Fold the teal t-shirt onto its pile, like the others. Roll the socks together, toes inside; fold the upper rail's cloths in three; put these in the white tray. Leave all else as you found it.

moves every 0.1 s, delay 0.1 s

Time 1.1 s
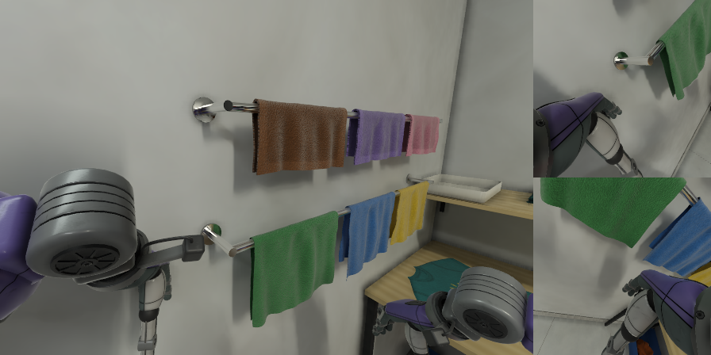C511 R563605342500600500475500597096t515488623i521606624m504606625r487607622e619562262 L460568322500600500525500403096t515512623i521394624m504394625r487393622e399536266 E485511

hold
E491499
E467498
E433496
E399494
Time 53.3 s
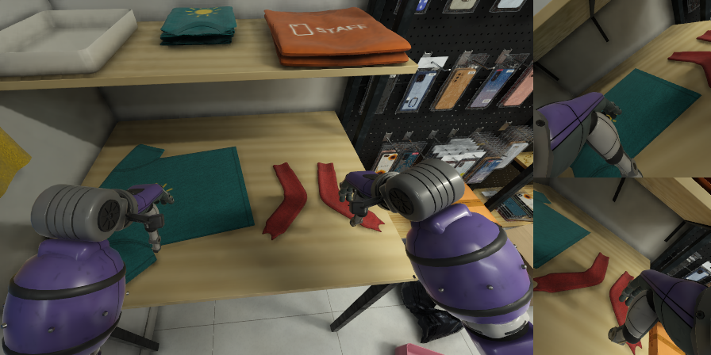C548 R548611325500600500493500600050t515514625i521579626m504579625r487580621e584598245 L443612317500600500508500400096t515512623i521394624m504394625r487393622e434606234 E496548

E560460
E543471
hold
hold
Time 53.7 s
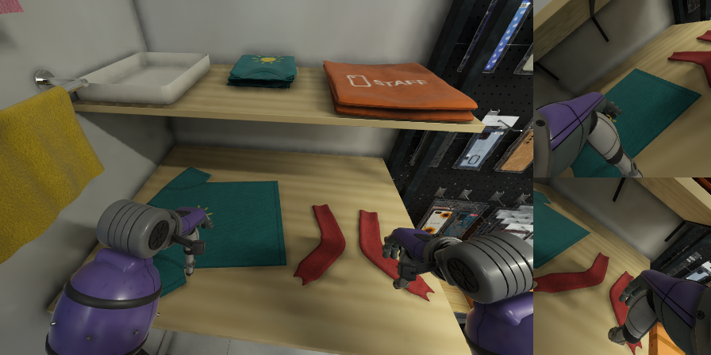C539 R568614311500600500515500599050t515514625i521579626m504579625r487580621e585601224 L464615326500600500486500401096t515512623i521394624m504394625r487393622e437609246 E508539

hold
hold
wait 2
R494501504t500502500i500499500r500498500 L495501502500499501500t500497501i500503501m500503500r500503500
R487503509500499500500t500507500i500497500m500499500 L490503505500498502500t500492501i500508501m500509500r500509500
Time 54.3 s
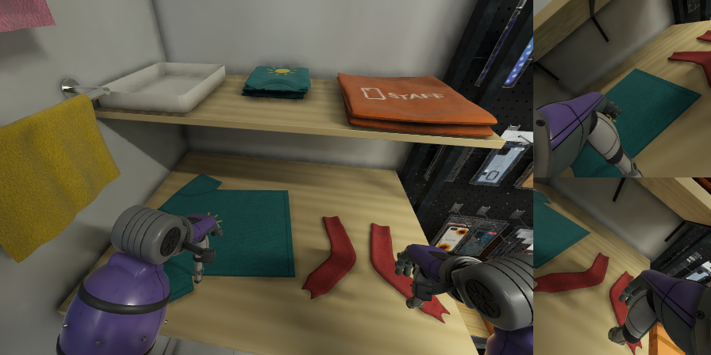C538 R570615309500600500518500598050t515514625i521579626m504579625r487580621e585602222 L467615327500600500483500401096t515512623i521394624m504394625r487393622e437609248 E510538

R479505514500498500500t500502500i500499500m500498500 L484504508500497503500t500488501i500511501m500512500r500512500
R474505517500498500500 L480505509500497503500t500488500i500512500m500512500r500512500
R471505519500498500500 L478506510500497504500t500489500i500511500m500512500r500512500
R470506520500497500500 L477507510499496504500t500488500i500511500m500512500r500512500
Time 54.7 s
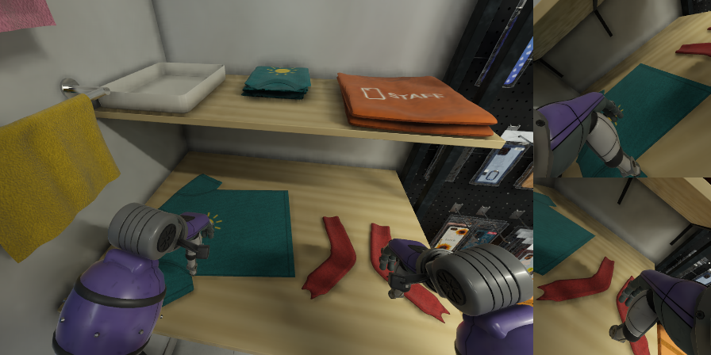C538 R562617314500600500516500599045t515517625i521577626m504577625r487578621e581603227 L461616330496600500486499401079t515500624i521407626m504406625r488406622e435609249 E510538

R471506520500497500500 L478506511499496504500t500487500i500511500m500512500r500512500
R471506519501497500500 L478506511500496504500t500496500i500501500m500501500r500505500
R471506519501498500500 L477506511500496504500t501487499i500506500m500503500r500504500
R471506519500498500500 L477506510500496504500t500498500i500504500m500504500r500503500
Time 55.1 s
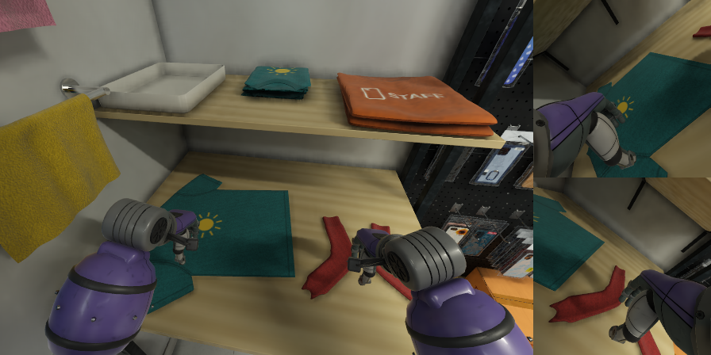C538 R550619322500600500512500599046t515517625i521578626m504577625r487578621e573605236 L451619334491600498492498400053t515487624i521419626m504419625r488419622e431607251 E510538

R471506520500497500500 L477506510500496504500t500498500
R471506519 L478506510500496504500t500493499i500505499
R470506519501498500500e491494520 L478506511500496504500t499501500i500501500
R470505519501497500500e501489523 L478506511500497504500
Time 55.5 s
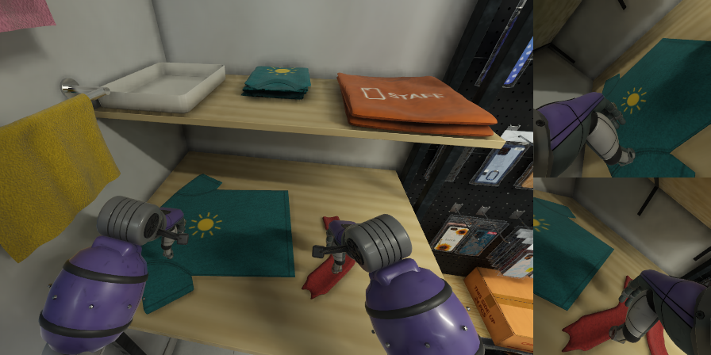C538 R536622331500600499508501600046t515516625i521578626m504577625r487578621e564604247 L440622339485599497499497400041t516480624i521424625m504422625r488422622e428606253 E510538

R472506520500497500500e504486526 L478506510500496504500
R472506519500498501500e502485526 L478506510500496504500t500502500i500499500
R471506519500498501500e499484526 L479506510500496504500
R471507519501497500500e493487523 L479507510500496504500
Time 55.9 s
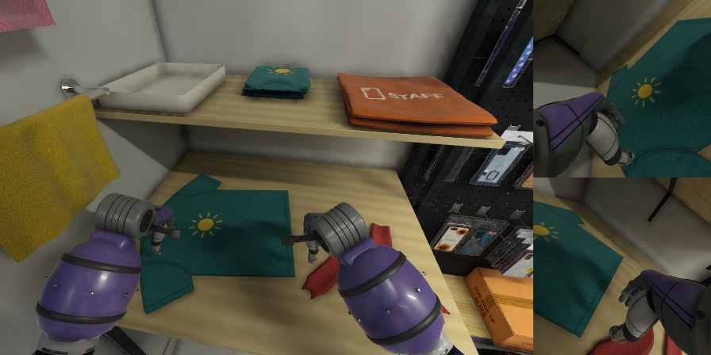C538 R525624338500600500505500600046t515516625i521578626m504577625r487578621e565599255 L432624343480598496504497400046t515484624i521423626m504423625r488422622e426605254 E510538

R475509517501497500500 L480509509500496504500
R479510513 L481510508500497503500
R486511509500499501500 L485511506
R492512505 L489512504
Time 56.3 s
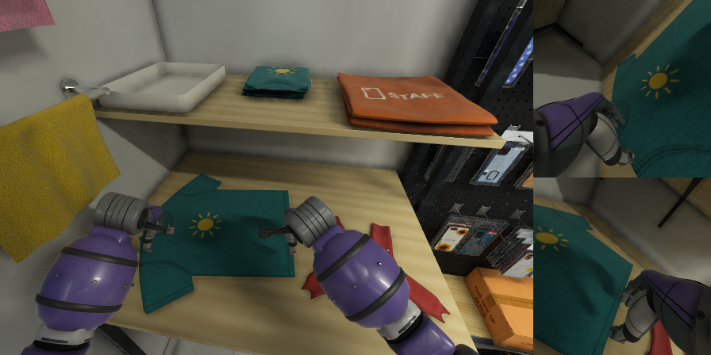C538 R515628345501600500501500600046t515516625i521578626m504577625r487578621e560595263 L423628347475597494509497400046t515484624i521423625m504423625r488422622e424603256 E510538

R497513502 L492514502
R499514500 L493514501
R500512500 L494512500
R500508500 L496508500
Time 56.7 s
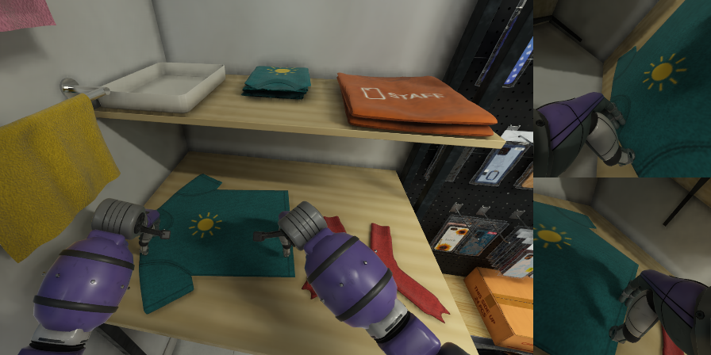C538 R512633347500600500501500600046t515516625i521578626m504577625r487578621e558596263 L419633348475597494509497400046t515484624i521423625m504423625r488422622e423603255 E510538

R500505500
L500502500
R501500500
hold
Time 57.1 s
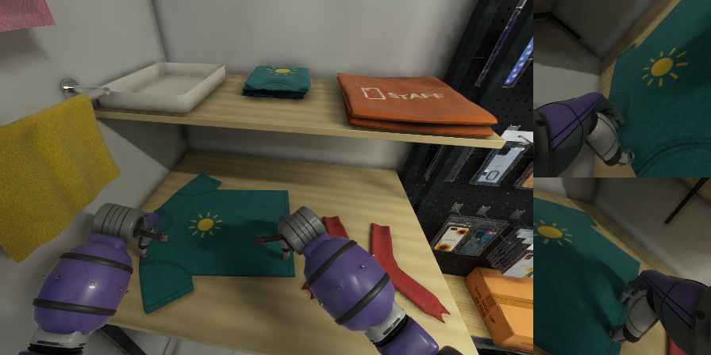C538 R512636347500600500501500600046t515516625i521578626m504577625r487578621e558596262 L418635348475597495509497400046t515484624i521423625m504423625r488422622e423603254 E510538

hold
R500500500
R500500499
L501500499
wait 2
